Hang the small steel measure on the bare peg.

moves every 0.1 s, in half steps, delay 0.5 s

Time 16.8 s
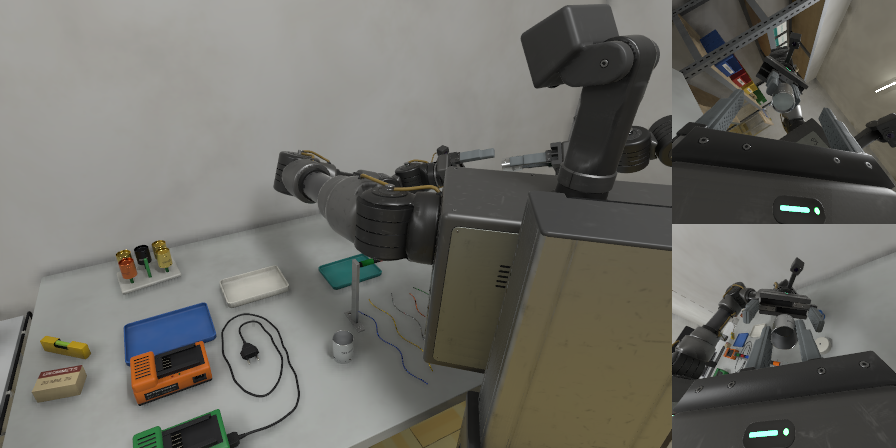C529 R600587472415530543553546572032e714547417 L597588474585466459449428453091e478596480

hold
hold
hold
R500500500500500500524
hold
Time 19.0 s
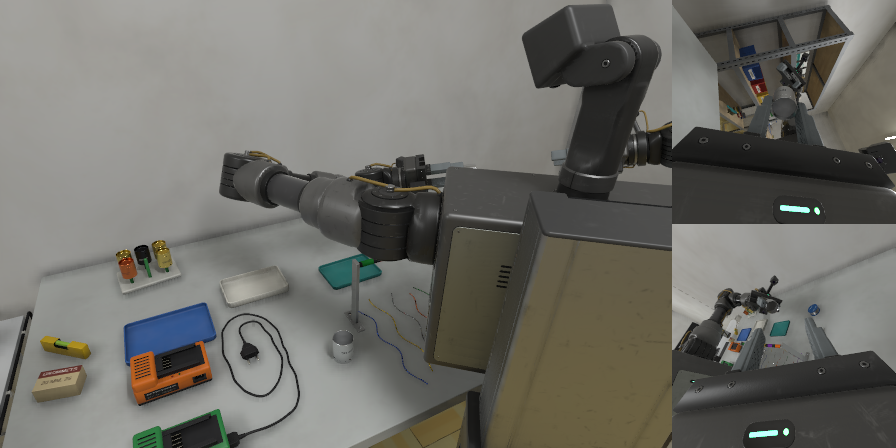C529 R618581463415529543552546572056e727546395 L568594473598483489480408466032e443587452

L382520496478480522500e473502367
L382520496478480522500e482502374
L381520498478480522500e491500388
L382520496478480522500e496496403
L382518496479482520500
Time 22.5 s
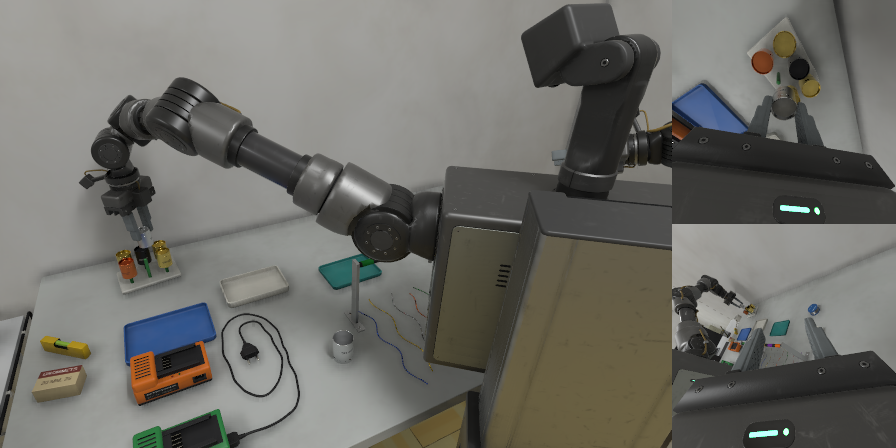C529 R618581463415530543553546572056e727546396 L382626460502600502525497597032e436546424

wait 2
L503520495500494500500
L505542491500488500500
L505558491
L500558496
L500550500e491524499
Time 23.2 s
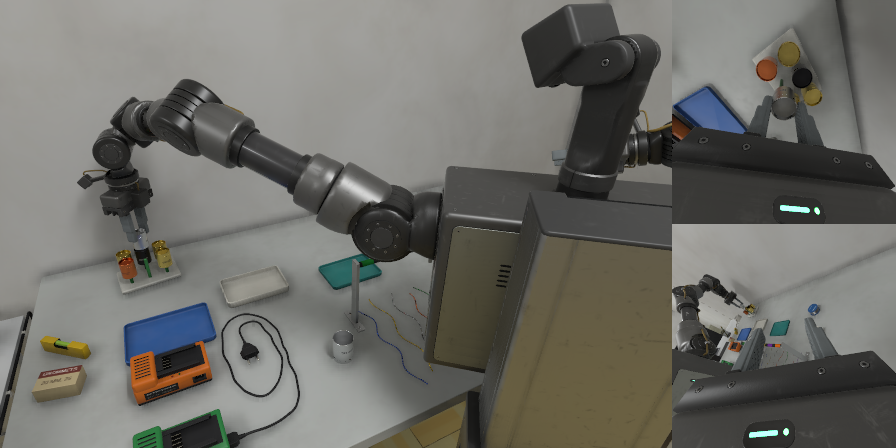C529 R618581463415530543552546572056e727546396 L381627460500600500524500597032e437547425

L500540500
L503526499499500502500
L502516501
L500508500
L500506500
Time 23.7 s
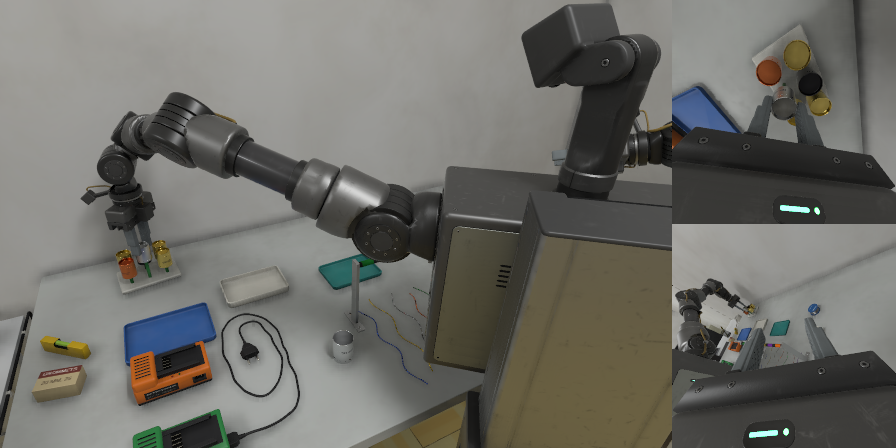C529 R618581463415530543552546572056e727546395 L381639459501600500518500598032e433554422

hold
hold
hold
L500504500500500500510
L500504500500500500509
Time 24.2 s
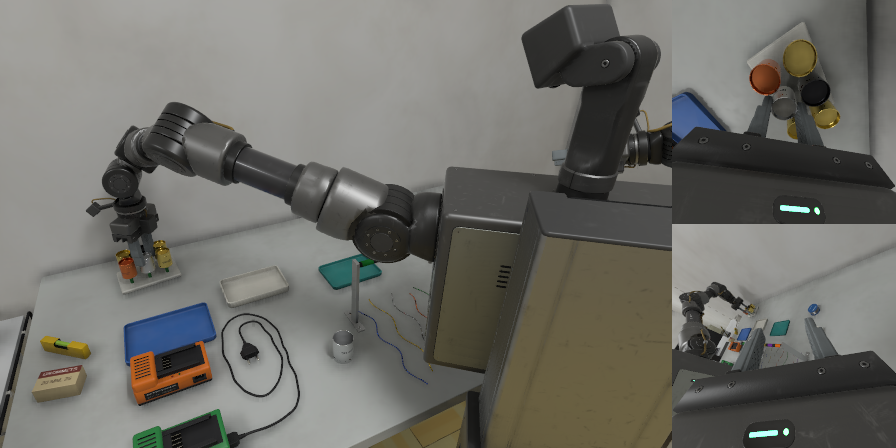C529 R618581463415530543552546572056e727546395 L382643459500600500518500598032e432556422

hold
hold
L500488500
L501466498
L500436500
L500408500
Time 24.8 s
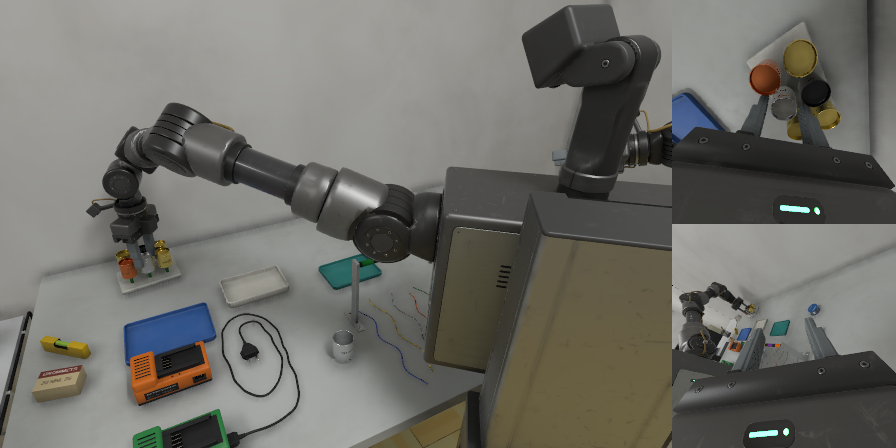C529 R618581463415530543552546572056e727546395 L382644459500600500518500598041e432556422

L500400500
L501412498
L502440501
L500466500
L500486500
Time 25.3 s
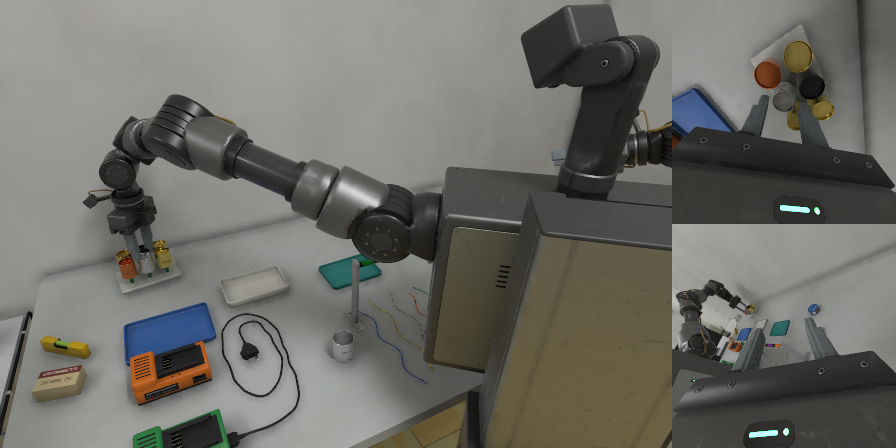C529 R618581463415530543553546572056e727546395 L381633459500600500518500598041e435550422

L500494500
hold
hold
hold
hold
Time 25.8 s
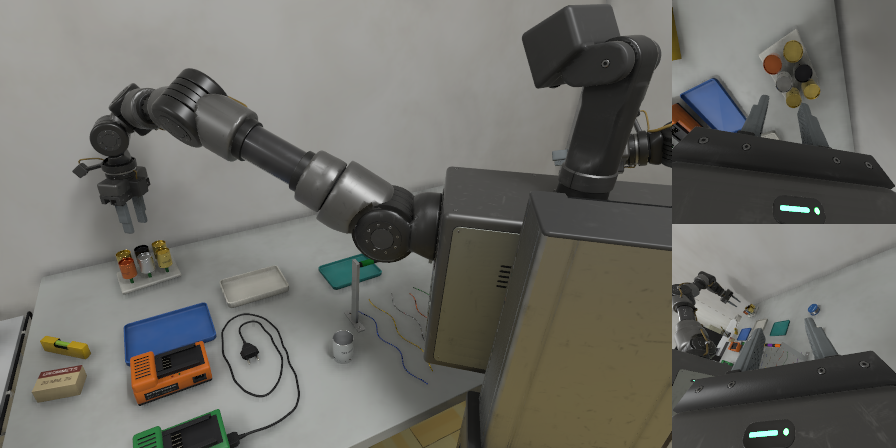C529 R618581463415530543552546572056e727546395 L382619459500600500518500598041e439542425

hold
hold
hold
hold
hold
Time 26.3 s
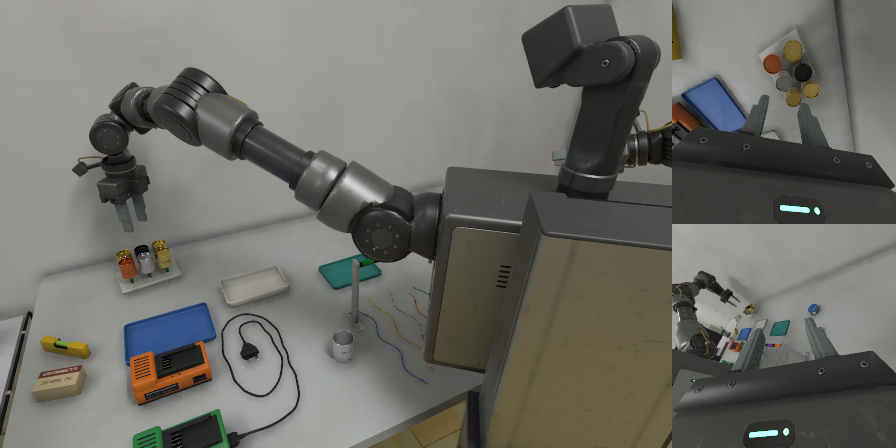C529 R618581463415530543552546572056e727546395 L382619459500600500518500598041e439542425

hold
hold
hold
hold
hold
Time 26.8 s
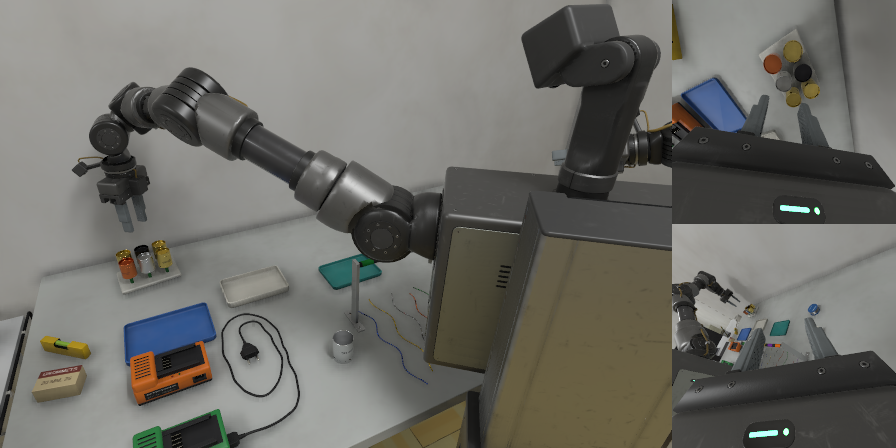C529 R618581463415530543552546572056e727546395 L382619459500600500518500598041e439542425

done
